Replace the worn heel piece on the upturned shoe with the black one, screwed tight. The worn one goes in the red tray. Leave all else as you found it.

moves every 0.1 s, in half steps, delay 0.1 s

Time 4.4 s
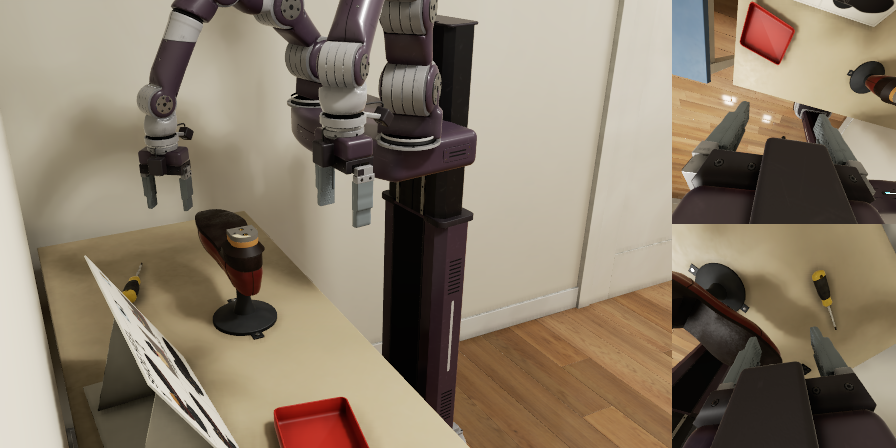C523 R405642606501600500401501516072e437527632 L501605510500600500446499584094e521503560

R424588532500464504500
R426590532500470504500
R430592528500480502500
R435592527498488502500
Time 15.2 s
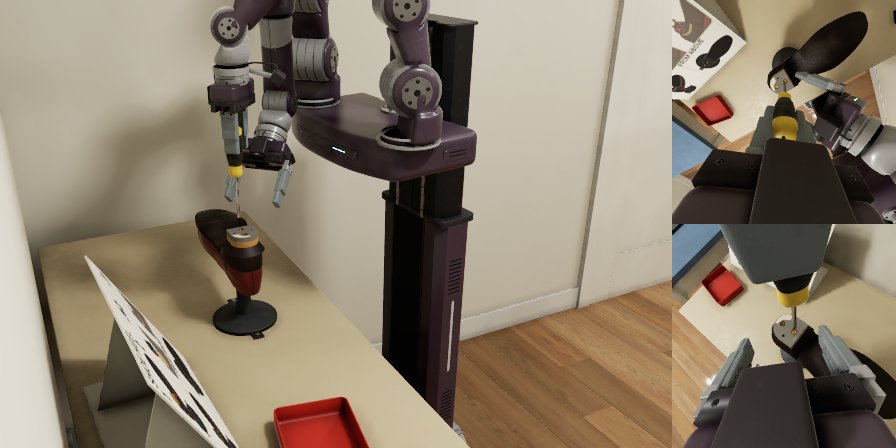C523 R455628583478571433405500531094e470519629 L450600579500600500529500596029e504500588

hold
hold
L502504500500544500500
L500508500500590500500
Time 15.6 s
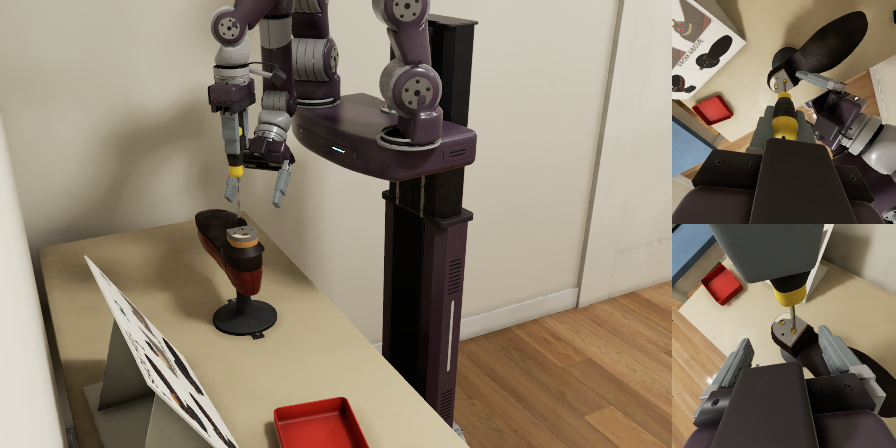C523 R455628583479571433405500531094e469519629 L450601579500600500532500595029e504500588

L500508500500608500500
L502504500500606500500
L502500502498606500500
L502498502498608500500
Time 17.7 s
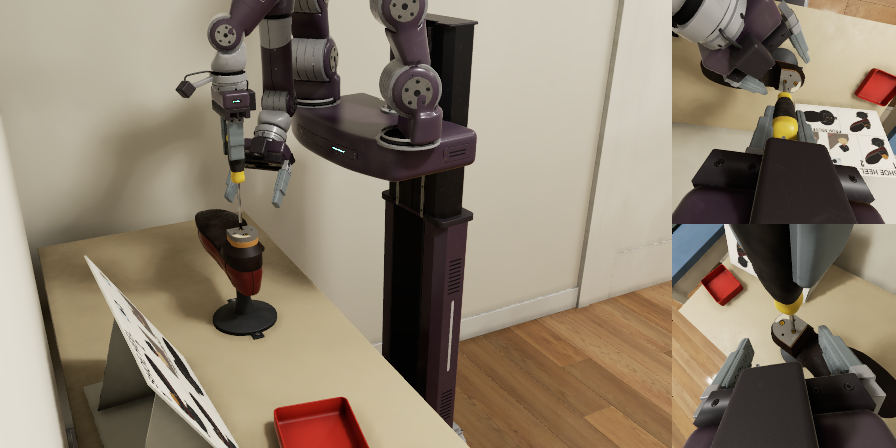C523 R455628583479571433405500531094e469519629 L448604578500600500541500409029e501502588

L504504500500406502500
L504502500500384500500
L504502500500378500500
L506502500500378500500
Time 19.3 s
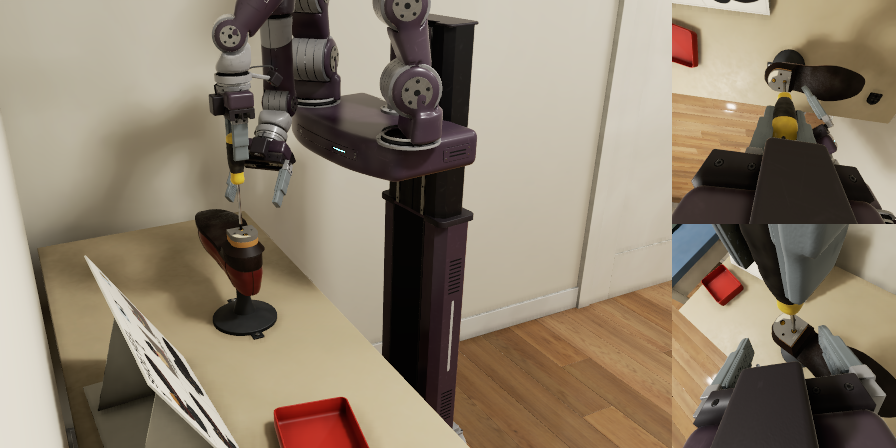C523 R455628583479571433405500531094e470519629 L450604580500600500449500586029e503502588

L498502502500380502500
L496502502500380502500
L496502500500378502500
L498502500500380502500
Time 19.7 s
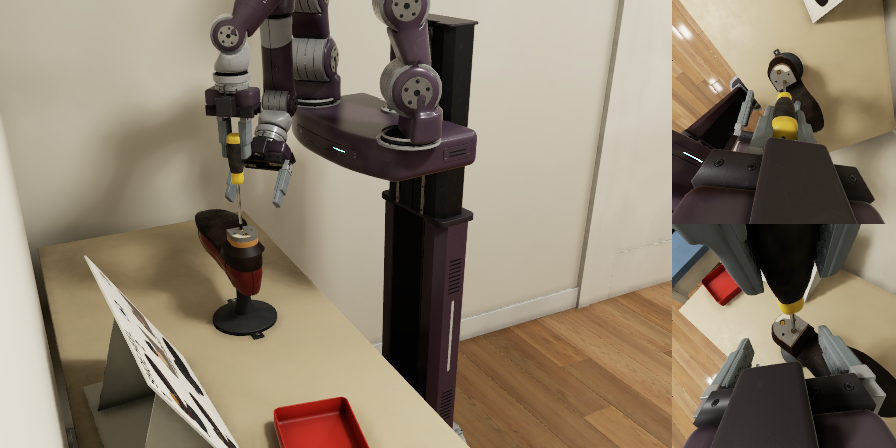C523 R455628583479571433405500531094e470519629 L449604580501600500401501514029e502502588

L498502498500388502500
L500502500500426502500
hold
hold
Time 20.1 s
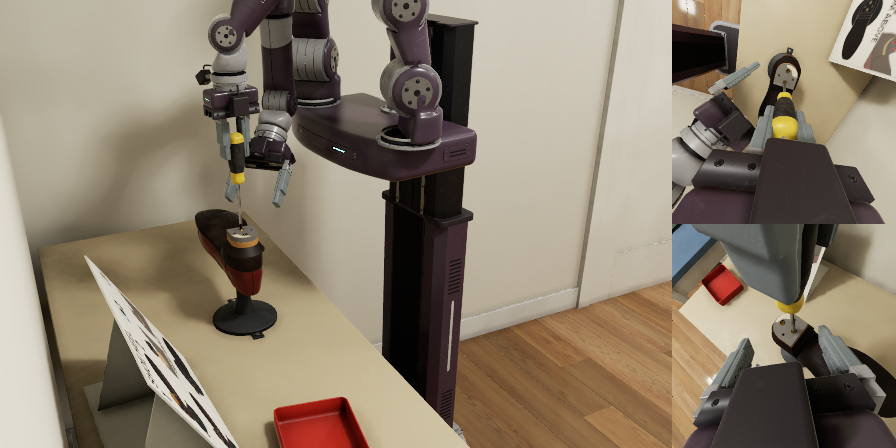C523 R455628583479571433405500531094e470519629 L449604580500600500418500443029e502502588

hold
L502496500
L502488500500508500500
L500488496500548500500
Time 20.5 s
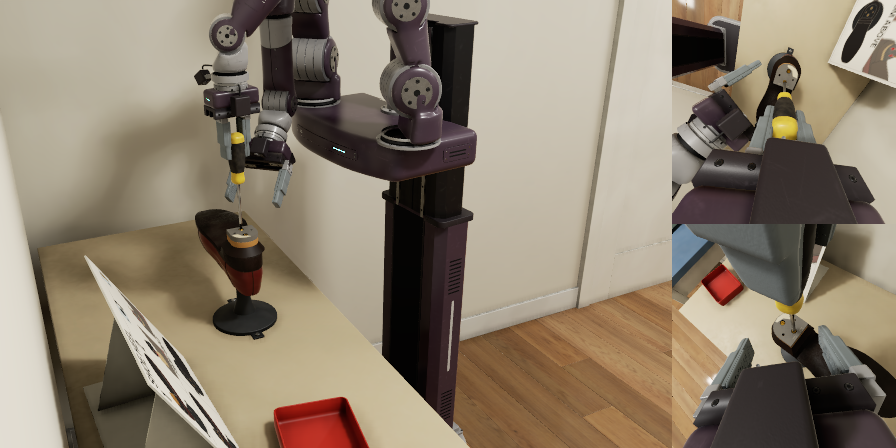C523 R455628583479571433405500531094e470519629 L449604580500600500419500442029e502502588

L498494494500592500500
L500498496500614500500
L500498498500620500500
L502498500500620500500
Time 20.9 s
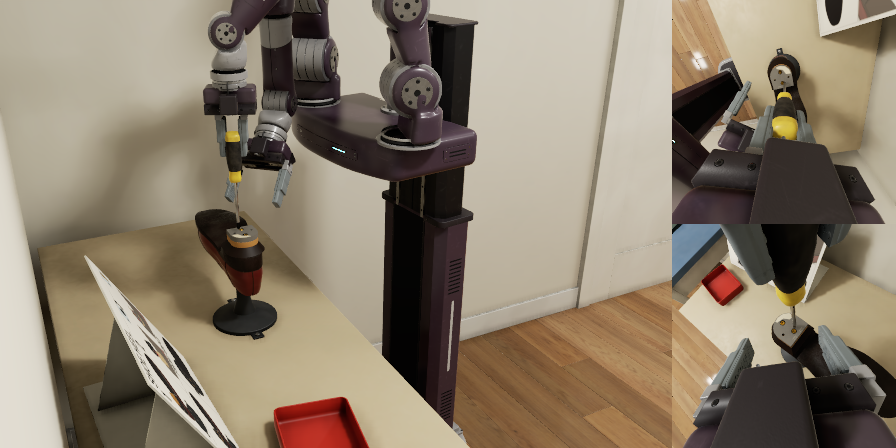C523 R455628583479571433405500531094e470519629 L448603579500600500400500495029e503502588

L502498502498620498500
L502498502498620500500
L502498502500618500500
L502498502500618498500
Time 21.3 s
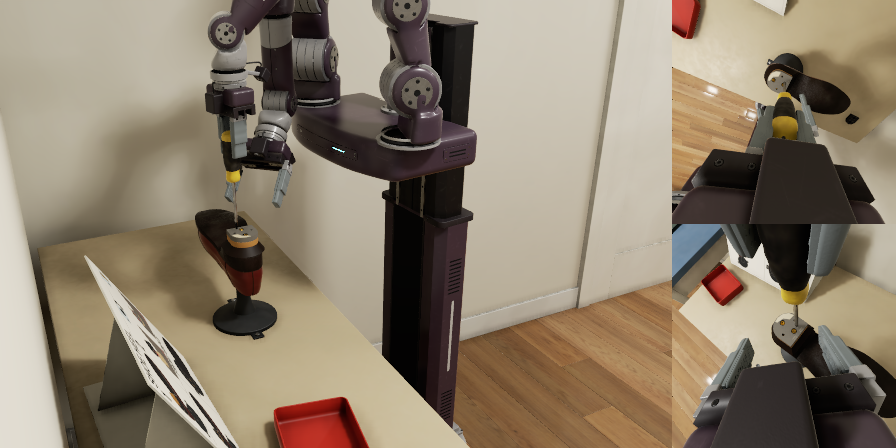C523 R455628583479571433405500531094e470519629 L448603578500600500442500582029e503502588

L502498502498620498500
L500498502500622500500
L500498502500618500500
L502498500500620500500
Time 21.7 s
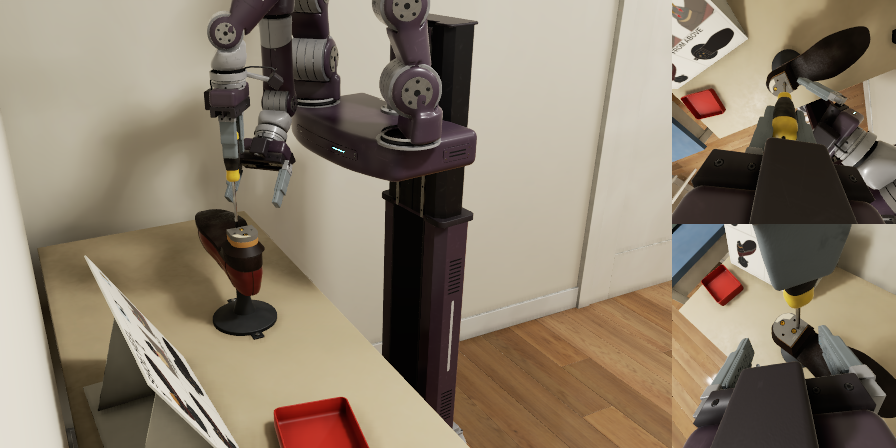C523 R455628583479571433405500531094e470519629 L448603579500600500528500596029e502502588

L502498500500620500500
L502498502500620500500
L502498502498618500500
L502498502498620500500
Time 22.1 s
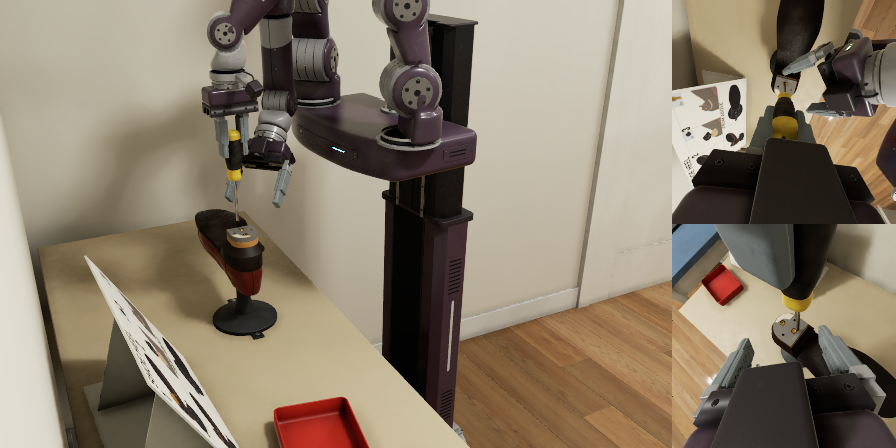C523 R455628583479571433405500531094e470519629 L448603579500600500592500539029e502502588

L502498502500620500500
L502498502500620500500
L502498500500618500500
L502498500500620500500
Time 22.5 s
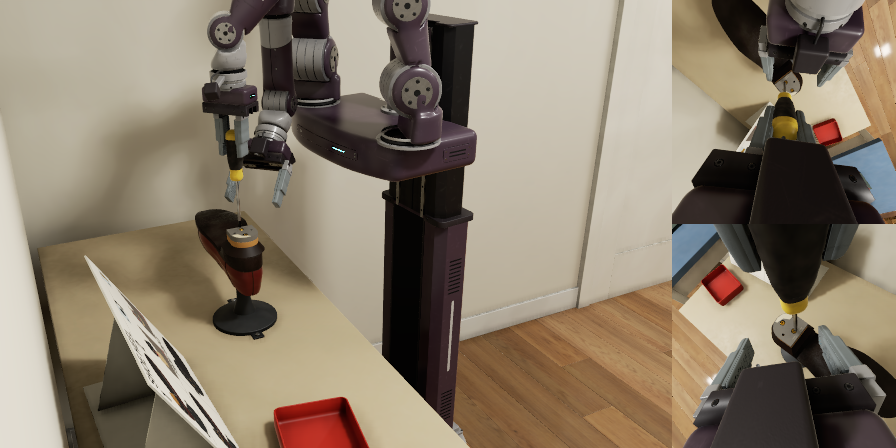C523 R455628583479571433405500531094e470519629 L448603579500600500588500453029e502502588

L502498502500612500500
L502498502500570500500
L502498502500526500500
hold
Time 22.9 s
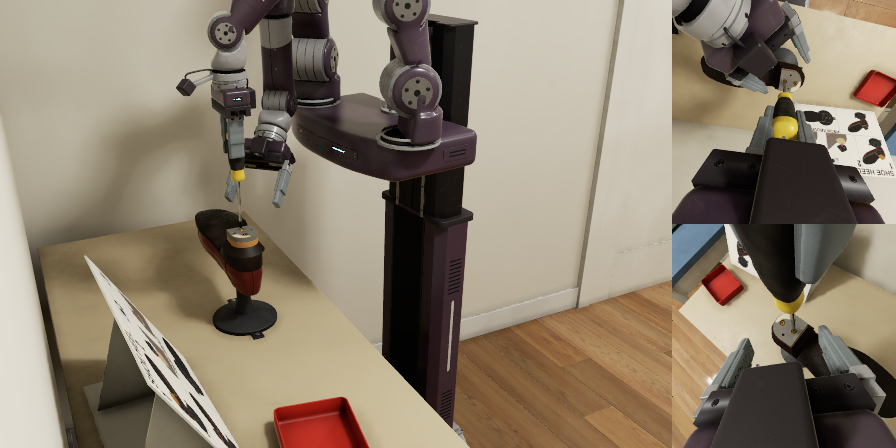C523 R455628583479571433405500531094e470519629 L448603578500600500542500409029e503502588

hold
L502506502
L502512502500492500500
L502508500500450500500
L504502498500406500500
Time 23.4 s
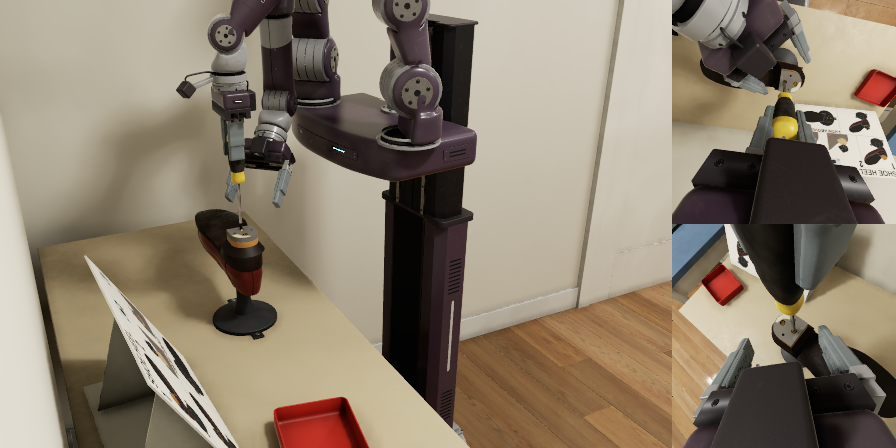C523 R455628583479571433405500531094e470519629 L448604579500600500544500410029e502503588

L504502498500384502500
L506502500500380502500
L504502500500378500500
L504502500502380500500
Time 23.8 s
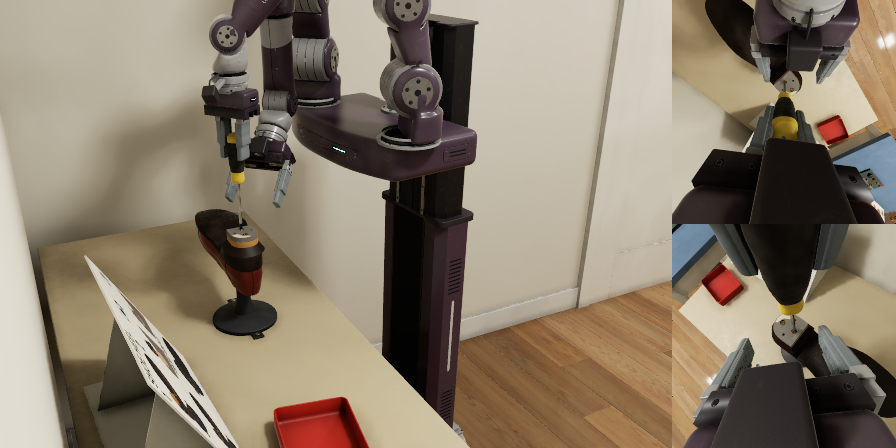C523 R455628583479571433405500531094e470519629 L449604578500600500594500467029e502502588

Re500500502 L504502502502378500500e496494498
L504502502500378502500
L504502504500378502500
L504502504500380502500
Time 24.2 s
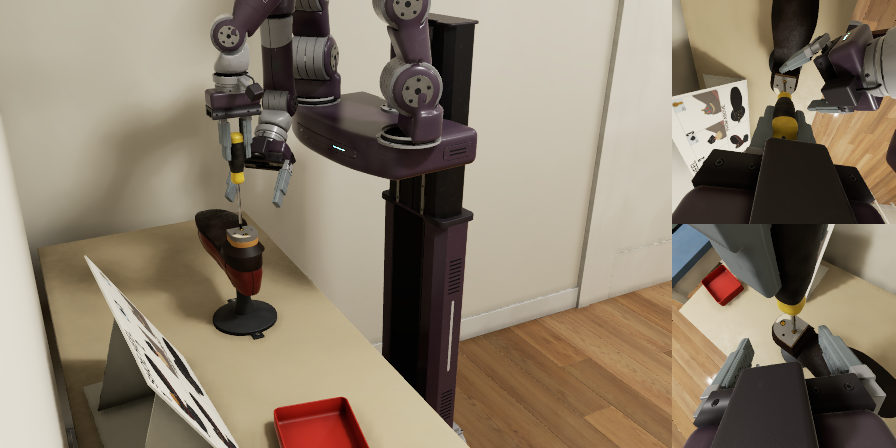C523 R455628583479571433405500531094e470519629 L450604578500600500585500553029e502501588

L502502504502380502500
L502502504502380502500
L500502504500380502500
L500502504500378502500
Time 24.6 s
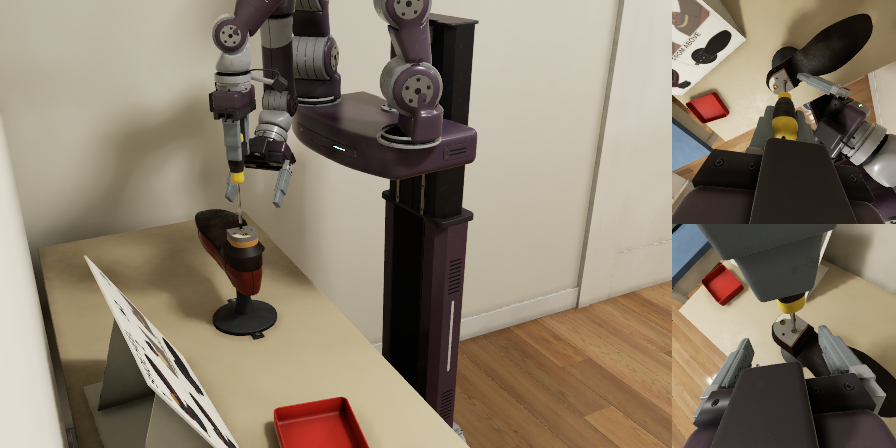C523 R455628583479571433405500531094e470519629 L450604579500600500524500597029e503501588

L498502504500380502500
L498502504500380502500
L498502502500380502500
L498502502500380502500
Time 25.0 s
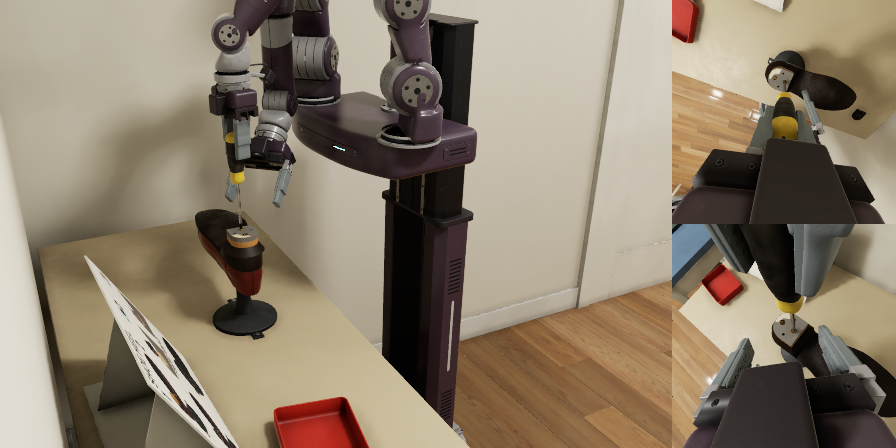C523 R455628583479571433405500531094e470519629 L450604580501600500430501572029e502501588

L498502502500380502500
L498502500500378502500
L498502500500378502500
L498500500500388502500
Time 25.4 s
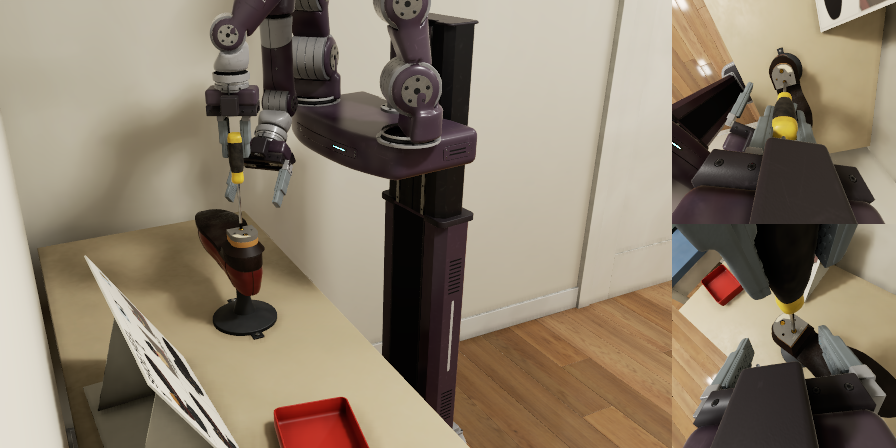C523 R455628583479571433405500531094e470519629 L449604580500600500400500491029e502502588

L500494500500430502500
L500488498500482500500
L500488496500544500500
L498494494500592500500
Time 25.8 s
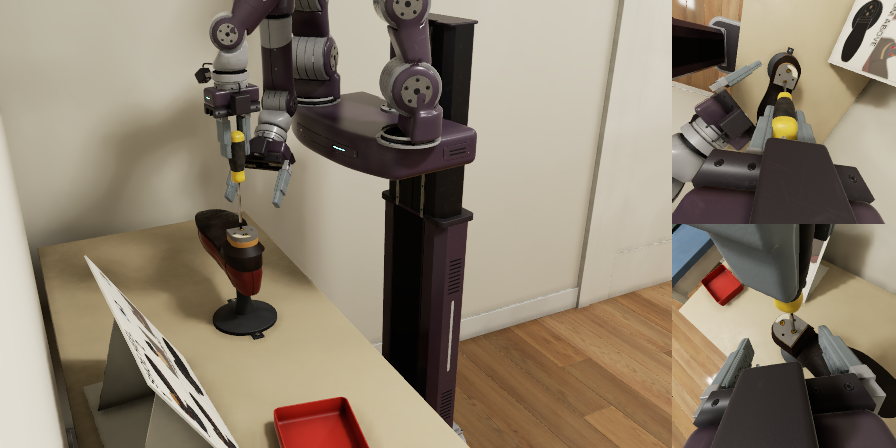C523 R455628583479571433405500531094e470519629 L449603580500600500418500443029e503501588

L498498496500616500500
L500498500498620500500
L502498502498618500500
L502498502500620498500
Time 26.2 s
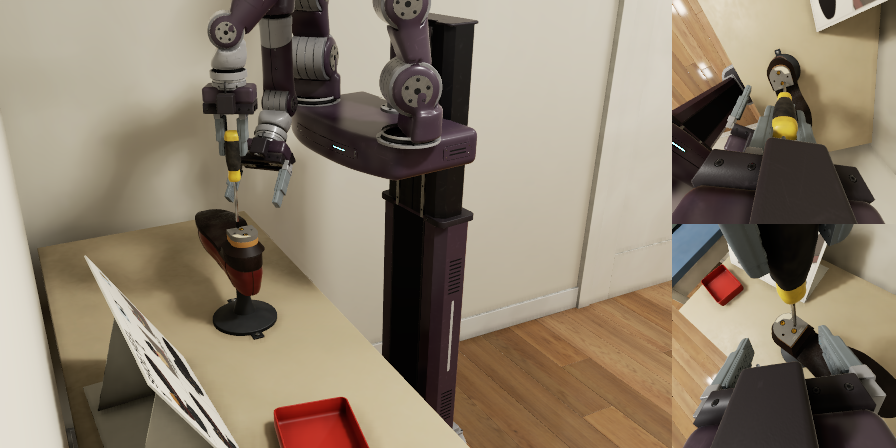C523 R455628583479571433405500531094e470519629 L448602578500600500401500517029e502501588

L502498502500622498500
L502498502500618500500
L502498502500620500500
L502498500500620500500
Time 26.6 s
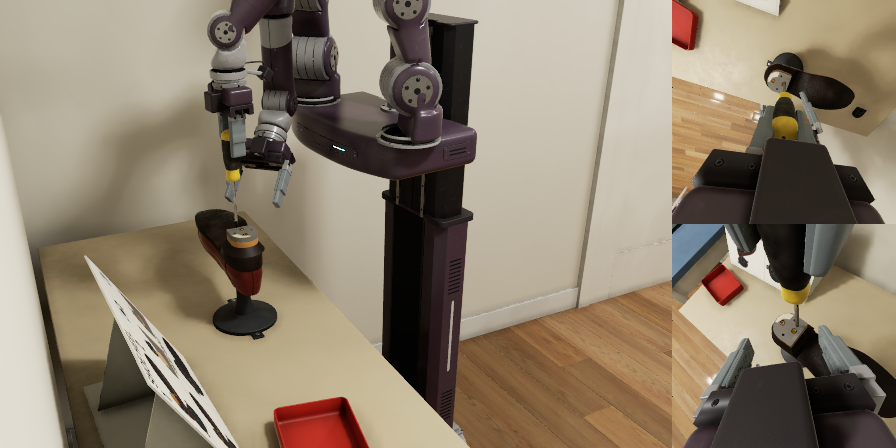C523 R455628583479571433405500531094e470519629 L448602579500600500451500587029e502501588

L502498500498620500500
L502498502498618500500
L502498502500620500500
L502498502500620500500
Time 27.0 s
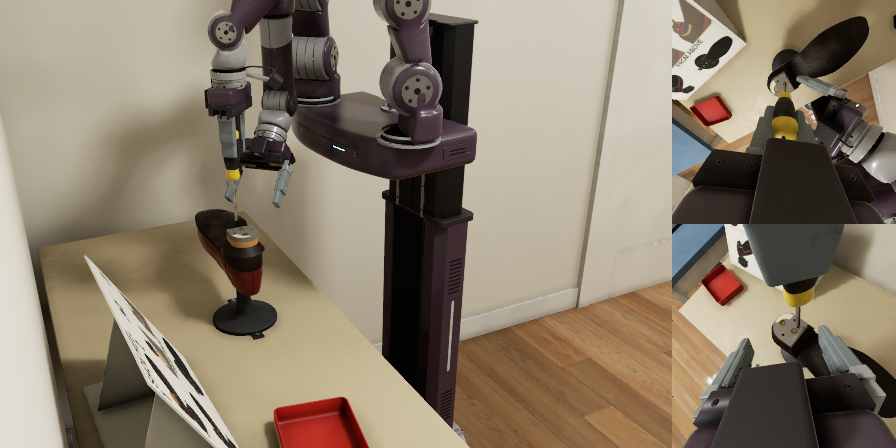C523 R455628583479571433405500531094e470519629 L448602578500600500527500596029e503501588

L502498502498618500500
L502498502498620500500
L502498500500620500500
L502498500500620500500
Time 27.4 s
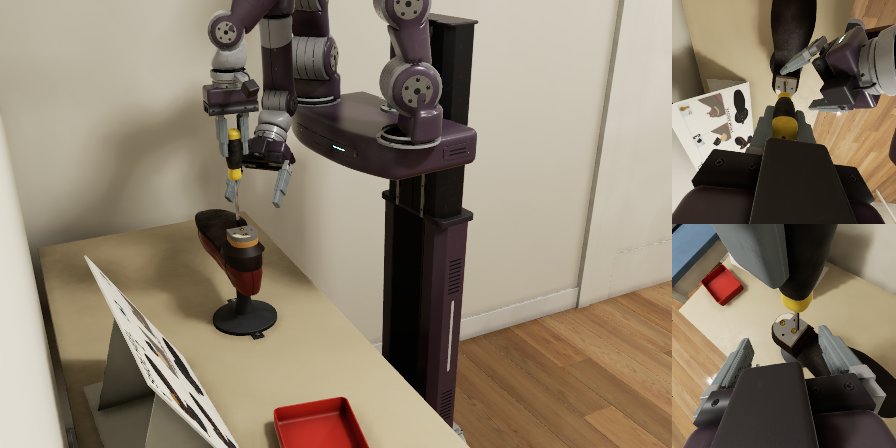C523 R455628583479571433405500531094e470519629 L448602579500600500596500528029e503502588

L502498502500618500500
L502498502500618500500
L502498502500620500500
L500498502500612500500
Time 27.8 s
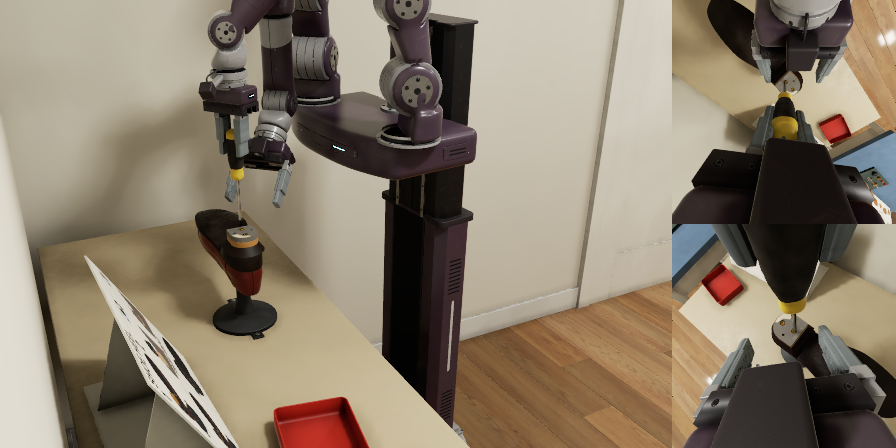C523 R455628583479571433405500531094e470519629 L449602579500600500583500444029e502502588

L500498502500570500500
hold
L502498500500504500500
hold
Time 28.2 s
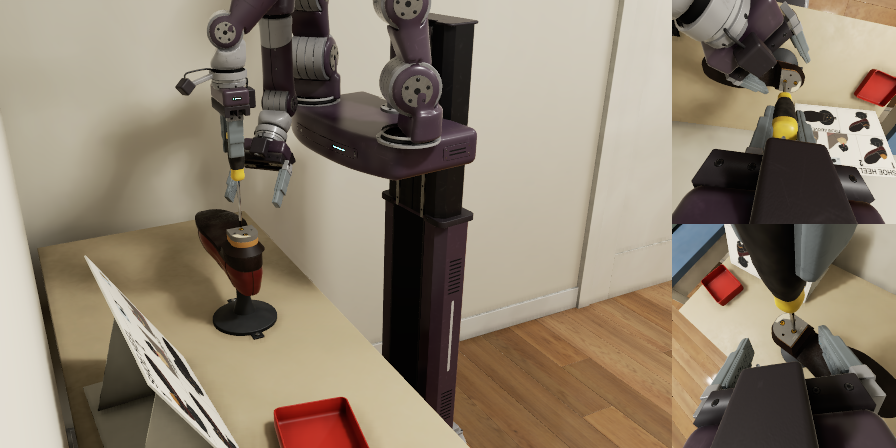C523 R455628583479571433405500531094e470519629 L448602579500600500542500409029e502502588

L502498502
hold
L502504502
L502510502498492502500
L504510500498450502500
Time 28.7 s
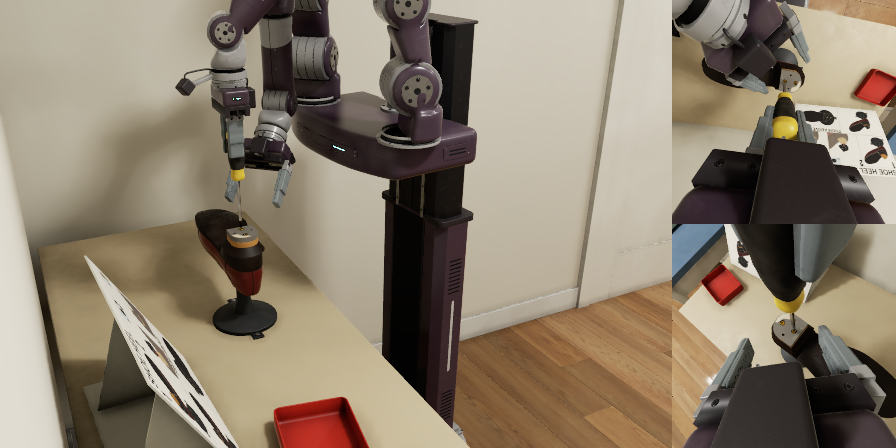C523 R455628583479571433405500531094e470519629 L448602579500600500542500409029e502502588

L504502500500406500500
L504502498502386500500
L504502498502380500500
L504502500500378500500
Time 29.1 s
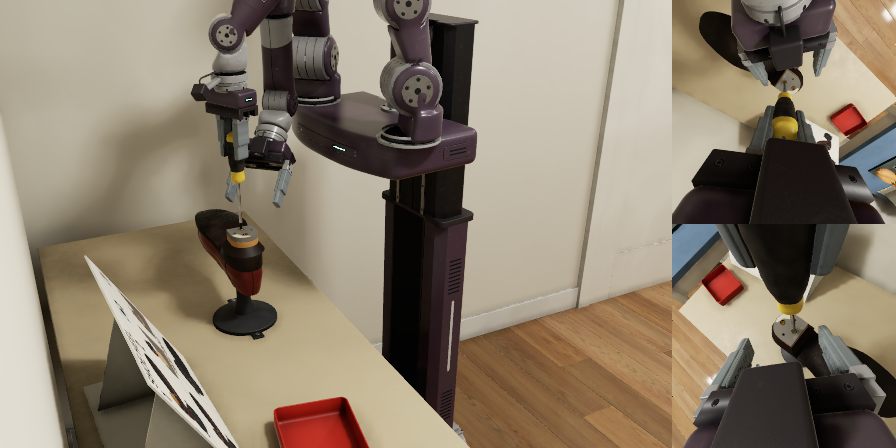C523 R455628583479571433405500531094e470519629 L449604578500600500584500446029e502502588

L506502502500378500500
L506502502500380502500
L504502502500378502500
L504502502502380502500
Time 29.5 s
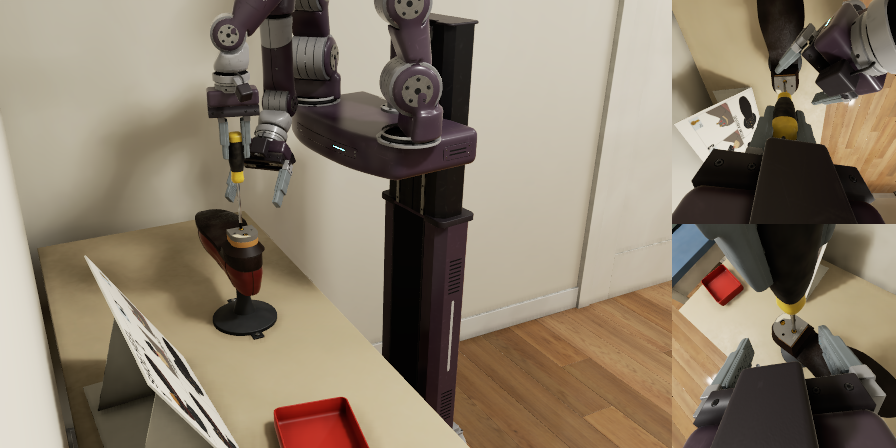C523 R455628583479571433405500531094e470519629 L450603578500600499595500532029e503502588

L502502502502380502500
L502502504500380502500
L502502506500380502500
L500502504500380502500
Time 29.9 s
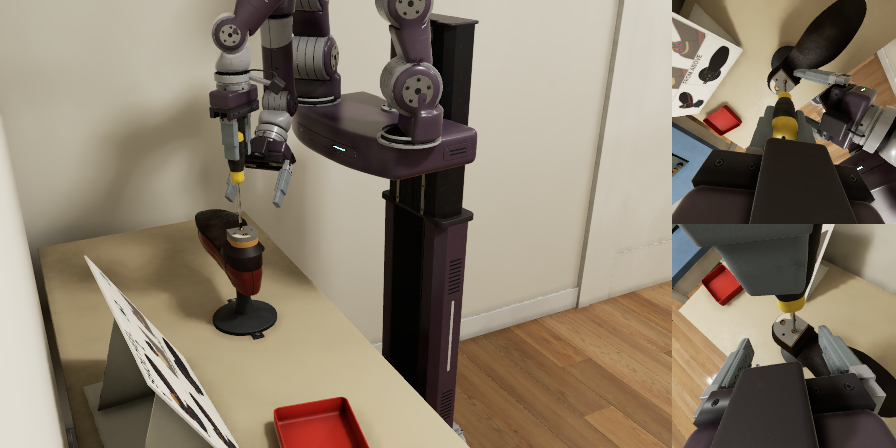C523 R455628583479571433405500531094e470519629 L450603579500600500534500594029e503502588

L500502504502378502500
L500502504502380502500
L498502504500380502500
L498502504500378502500
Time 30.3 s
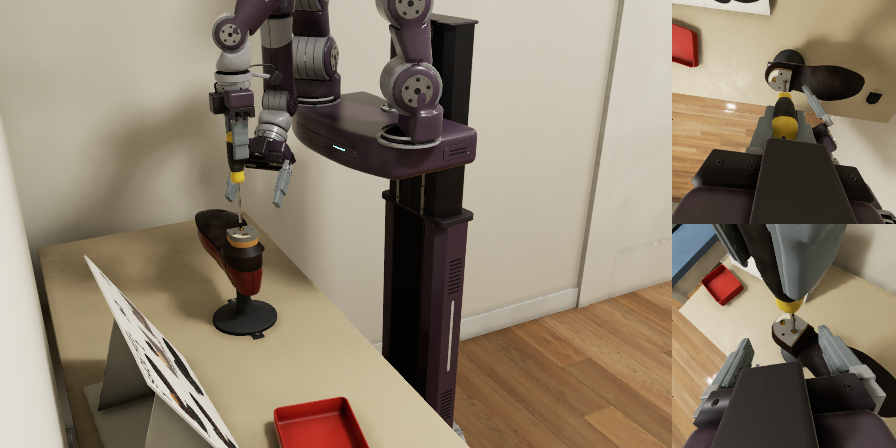C523 R455628583479571433405500531094e470519629 L450603579500600500449500586029e503502588

L498502502500380502500
L498502502500378502500
L498502500500378502500
L498502500500380502500
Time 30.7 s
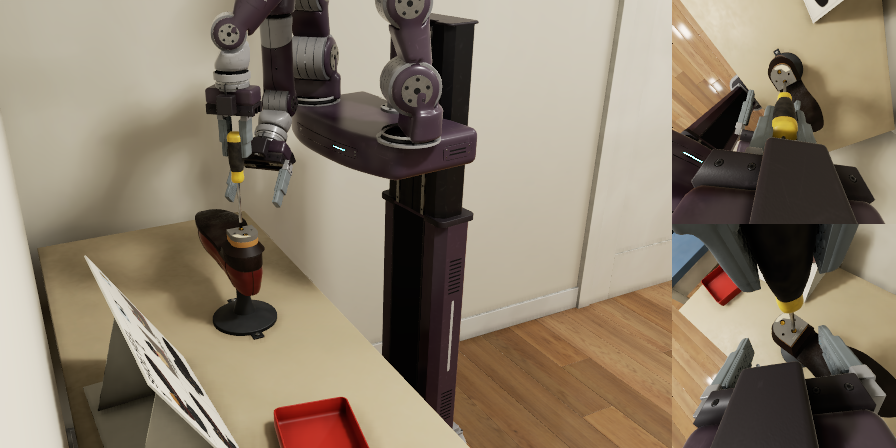C523 R455628583479571433405500531094e470519629 L450603580500600500401500513029e503502588

L498500500500386502500
L500494500500428500500
L500488500500482500500
L500488496500544500500
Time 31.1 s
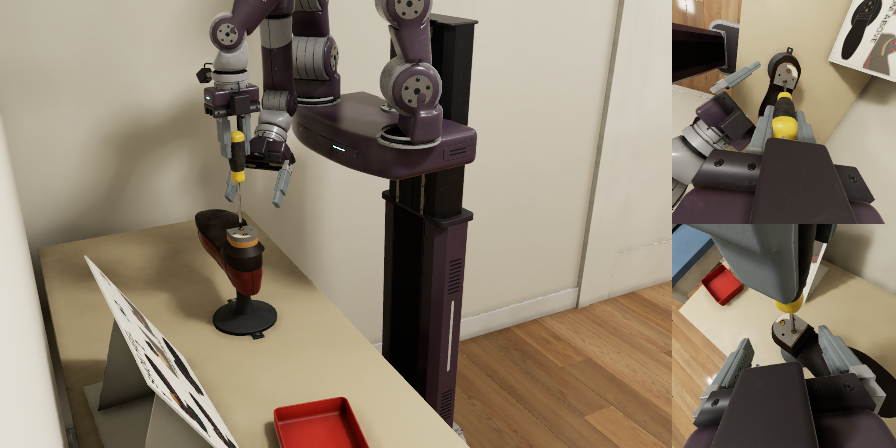C523 R455628583479571433405500531094e470519629 L449603580500600500418500443029e503502588

L498494494498594500500
L500498496498616500500
L500498500500618500500
L502498502500618498500
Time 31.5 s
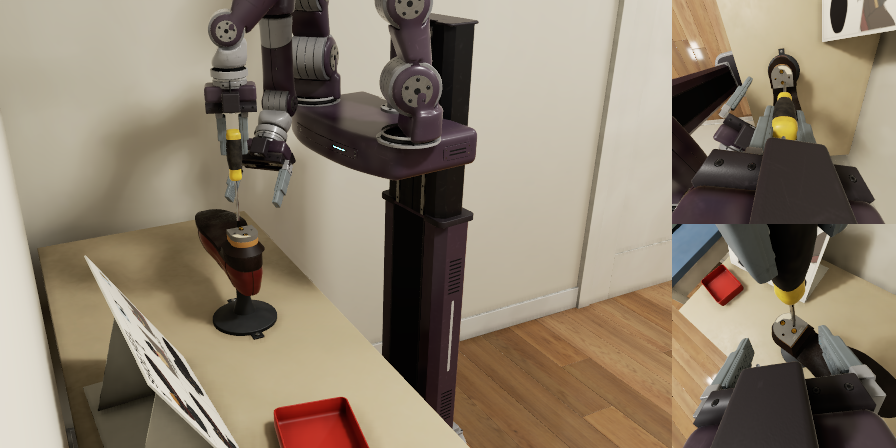C523 R455628583479571433405500531094e470519629 L449602579500600500401500484029e503502588

L502498502500620498500
L502498502500622500500
L502498500500618500500
L502498500498620500500
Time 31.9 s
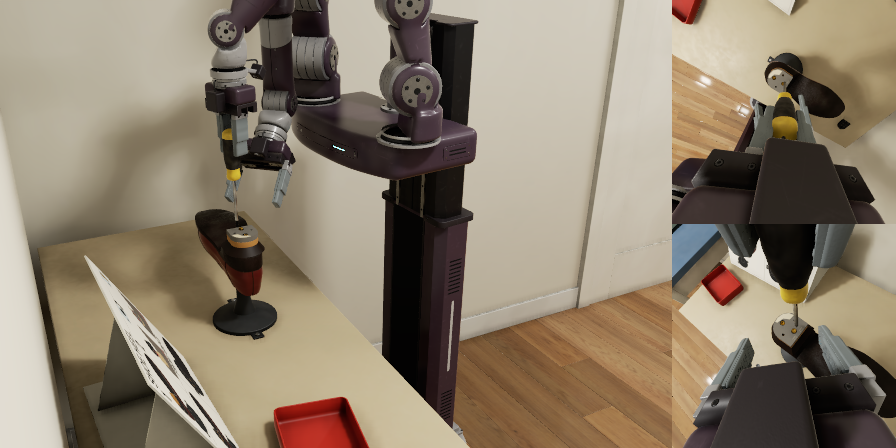C523 R455628583479571433405500531094e470519629 L449602579500600500433500575029e503502588

L500498502498620500500
L502498502500620498500
L502498502500622498500
L502498502500620500500
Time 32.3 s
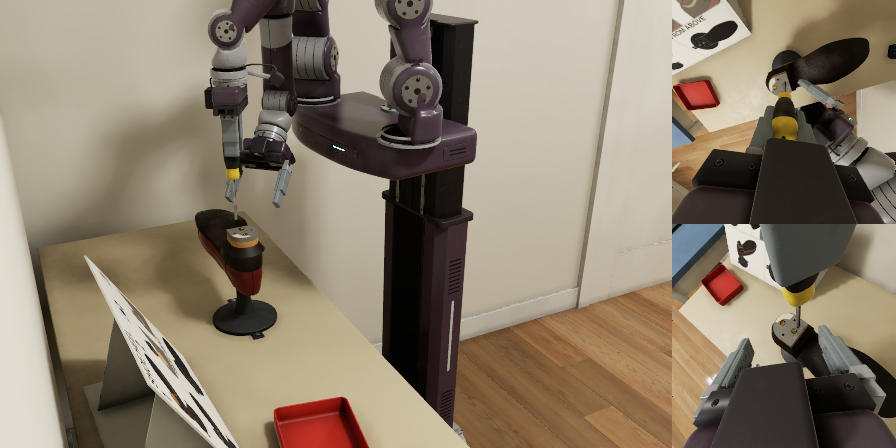C523 R455628583479571433405500531094e470519629 L449602579500600500516500599029e503502588

L502498502498618500500
L502498500498620500500
L502498500500620500500
L502498502500620500500
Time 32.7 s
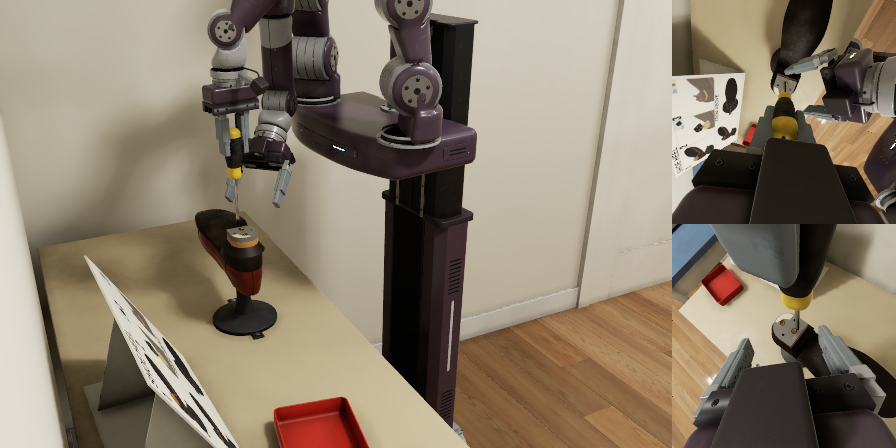C523 R455628583479571433405500531094e470519629 L449602579500600500587500550029e503502588

L500498502500618500500
L500498502500620500500
L502498502500620500500
L502498502500620500500
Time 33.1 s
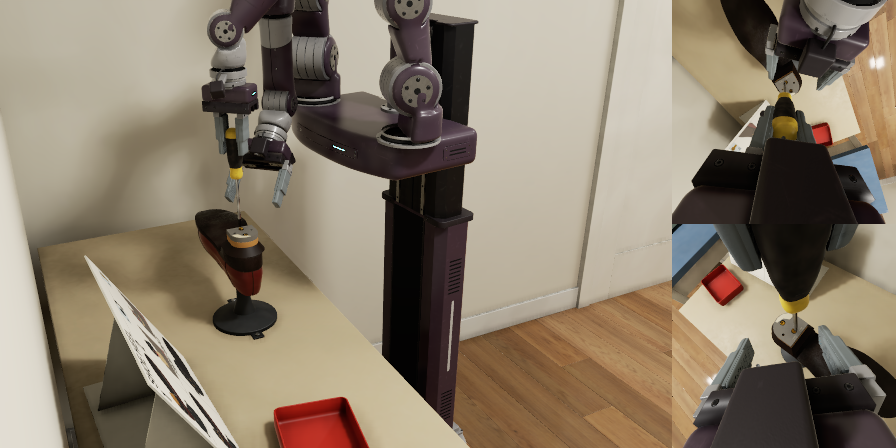C523 R455628583479571433405500531094e470519629 L448602579500600500597500474029e503502588

L502498502500612500500
L502498500500572500500
hold
hold
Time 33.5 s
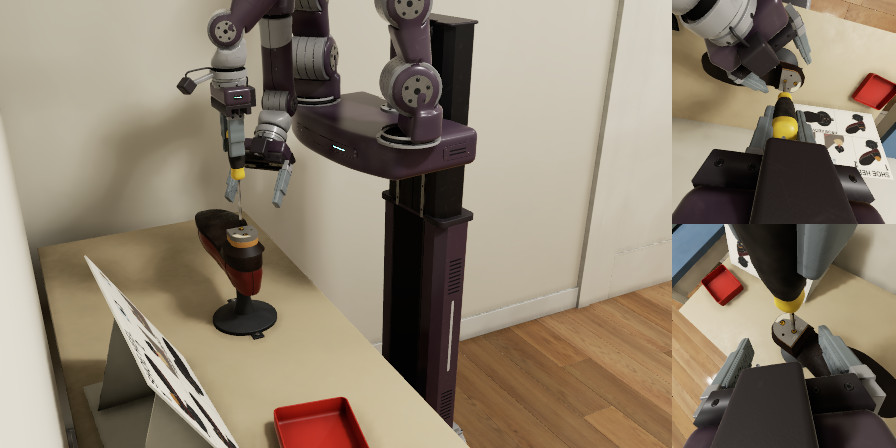C523 R455628583479571433405500531094e470519629 L448602579500600500543500410029e503502588

L502498502
hold
L502506502
L502512502500492500500
L502508500500452502500
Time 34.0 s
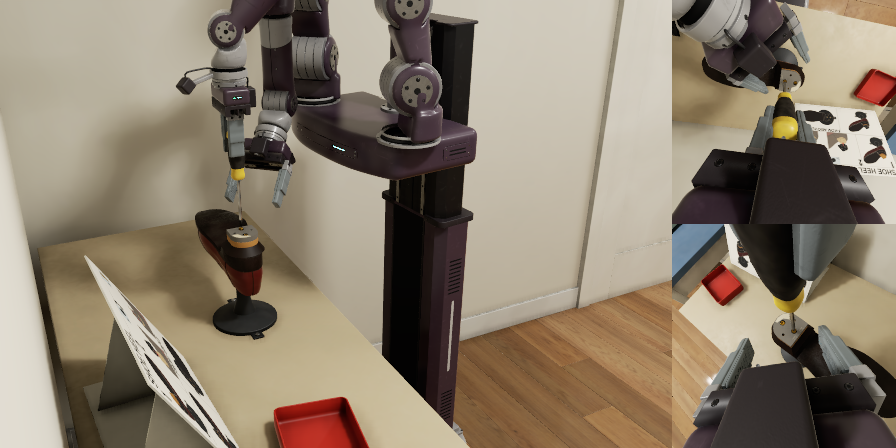C523 R455628583479571433405500531094e470519629 L449602579500600500542500409029e503502588

L502502500500406500500
L504502498500384500500
L504502500500380502500
L504502500500380502500
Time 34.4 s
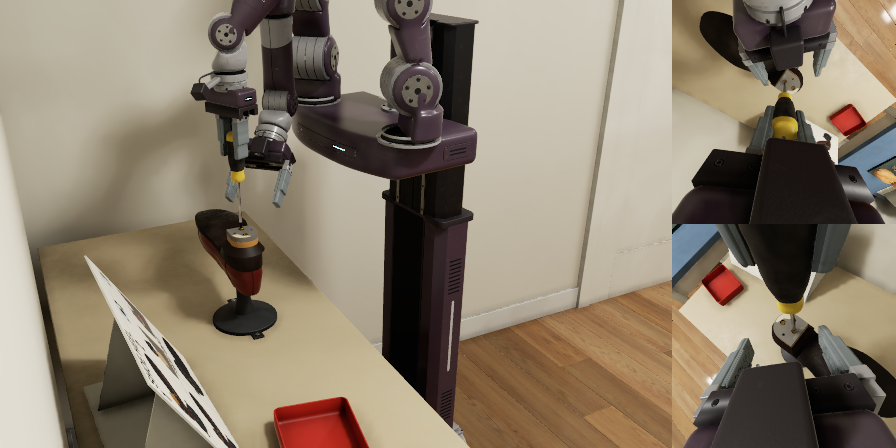C523 R455628583479571433405500531094e470519629 L449603578500600500584500446029e502502588

L504502500500380500500
L504502500502380502500
L504502502502378502500
L504502504500380502500
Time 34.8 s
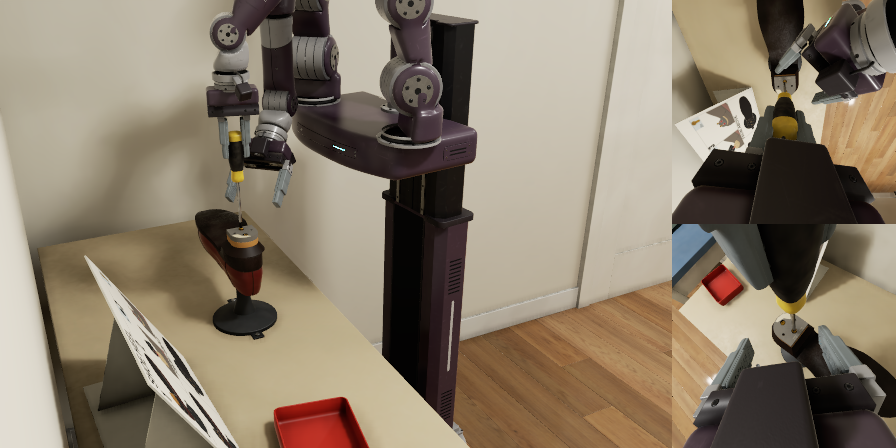C523 R455628583479571433405500531094e470519629 L450603578500600500595500532029e503502588

L504502504500380502500
L502502504502378502500
L502502504502378502500
L502502504500378502500
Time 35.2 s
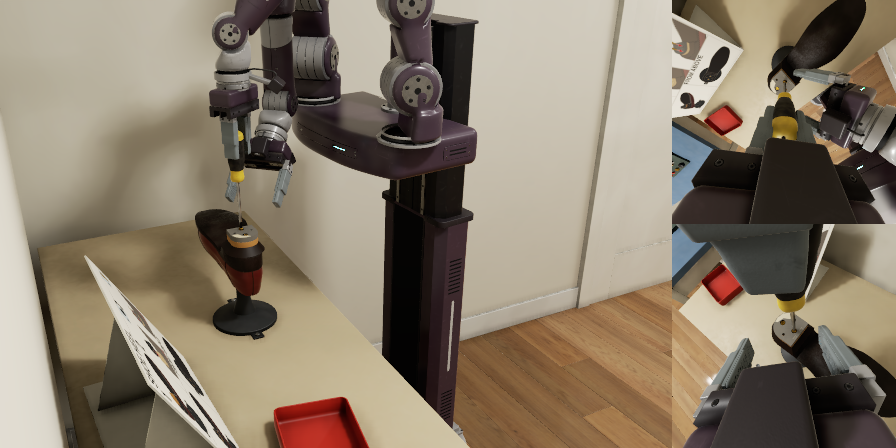C523 R455628583479571433405500531094e470519629 L450603579500600499535500594029e503502588

L500502506500378502500
L500502504500380502500
L498502504502380502500
L498502502502378502500
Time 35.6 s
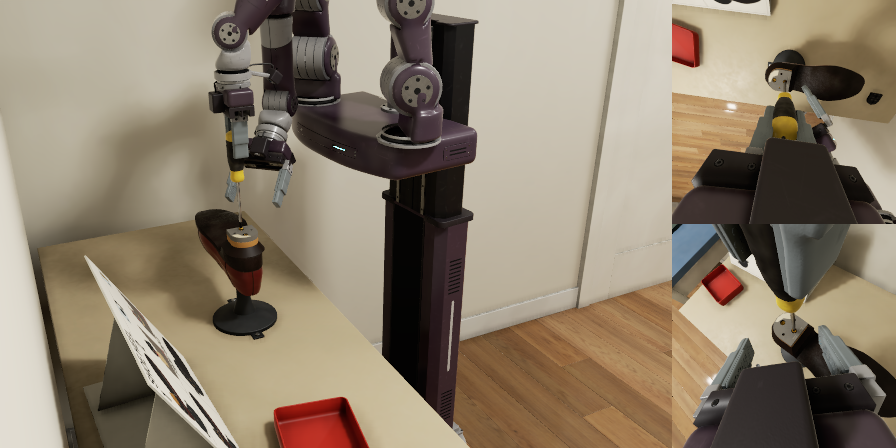C523 R455628583479571433405500531094e470519629 L450603580500600499449501586029e503502588

L498502502500380502500
L498502502500378502500
L498502502500378502500
L498502500500380502500
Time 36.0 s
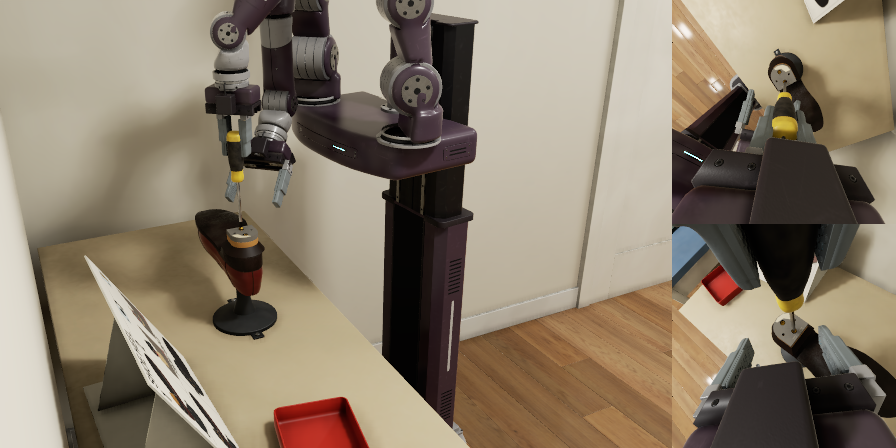C523 R455628583479571433405500531094e470519629 L450603580501600500401501513029e503502588

L498500500500388502500
L500494500500428502500
L500488500500480500500
L498488498498544500500
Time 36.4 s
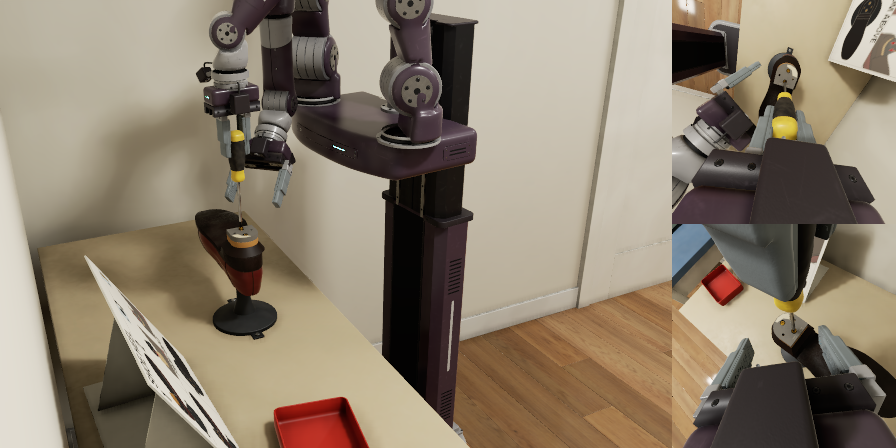C523 R455628583479571433405500531094e470519629 L449603580500600500418500443029e503502588

L498494494498594500500
L500498496500616500500
L500498498500620500500
L502498502500620498500
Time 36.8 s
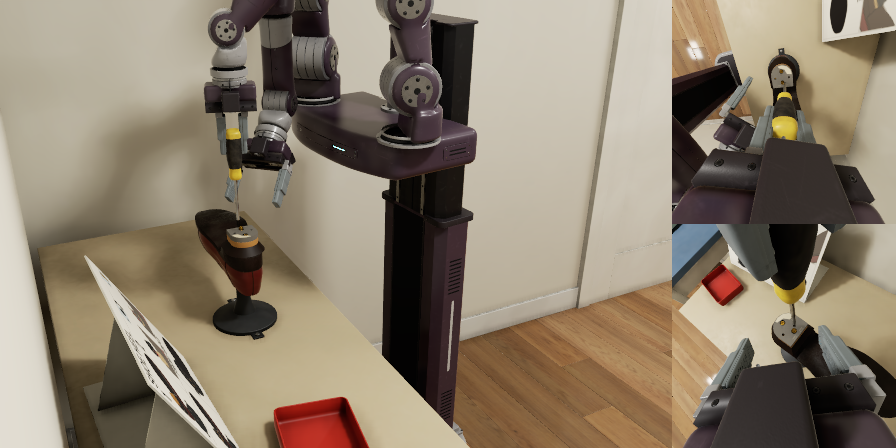C523 R455628583479571433405500531094e470519629 L448601579500600500400500495029e503502588

L502498502500618498500
L502498502500618500500
L502498502498620500500
L502498502498620500500
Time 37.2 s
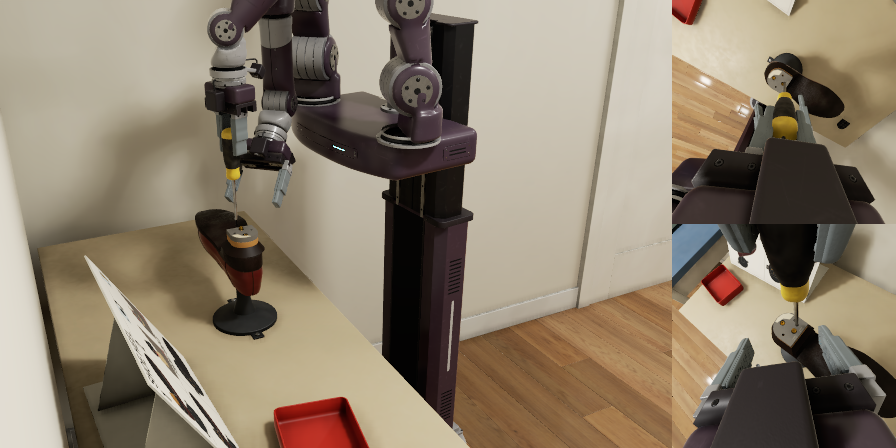C523 R455628583479571433405500531094e470519629 L448601579500600500433500575029e503502588

L502498502500620498500
L502498500500620498500
L502498500498620500500
L502498502498620500500
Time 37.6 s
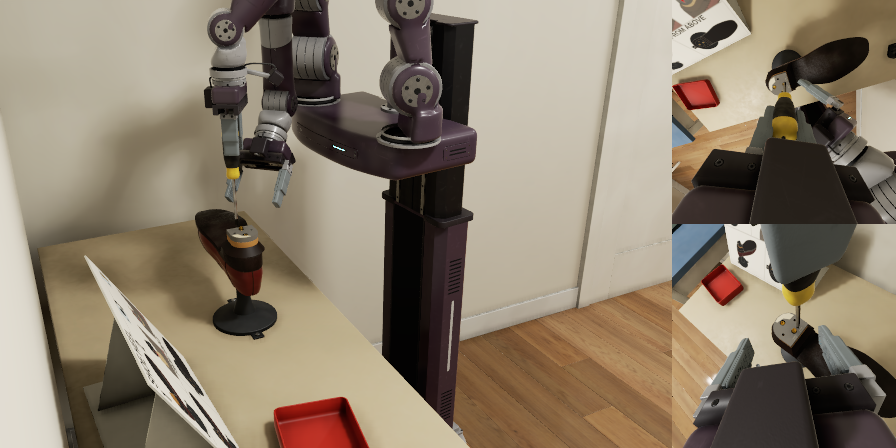C523 R455628583479571433405500531094e470519629 L448601579500600500516500599029e503502588

L502498502500620500500
L502498502500620500500
L502498502500620500500
L502498502498620500500
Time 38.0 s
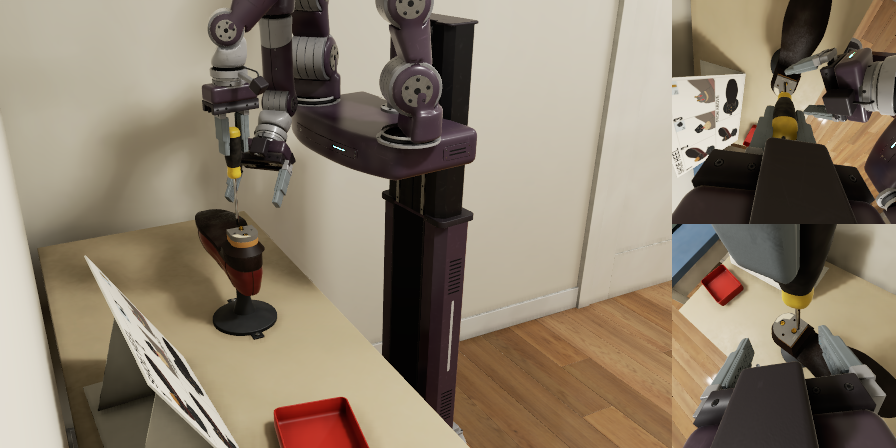C523 R455628583479571433405500531094e470519629 L448601579500600500587500549029e503502588

L500498500498618500500
L502498500500618500500
L502498502500620500500
L502498502500620500500
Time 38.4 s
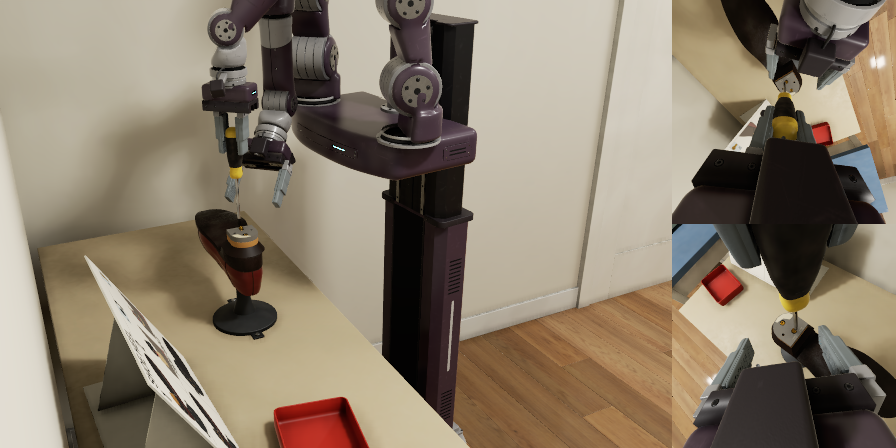C523 R455628583479571433405500531094e470519629 L448601579500600500593500463029e503502588

L502498502500612500500
L502498502500572500500
hold
L502498502500504500500
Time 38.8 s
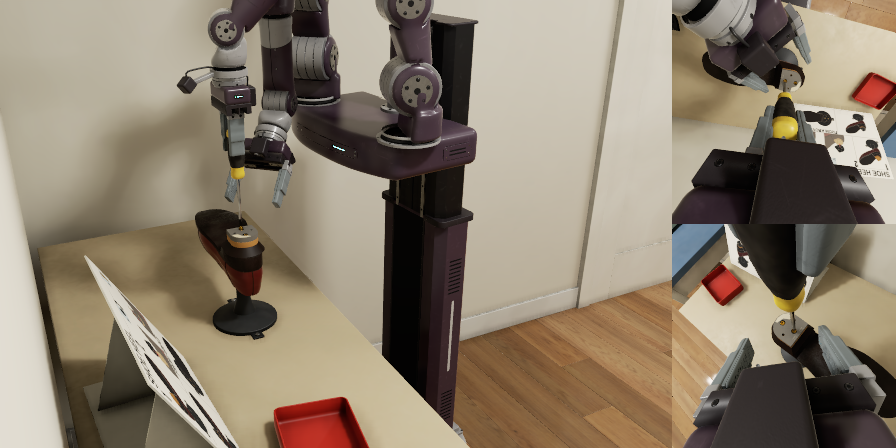C523 R455628583479571433405500531094e470519629 L448601579500600500546500411029e503502588

hold
hold
L500506500
L502512500500492500500
L502508500500450500500
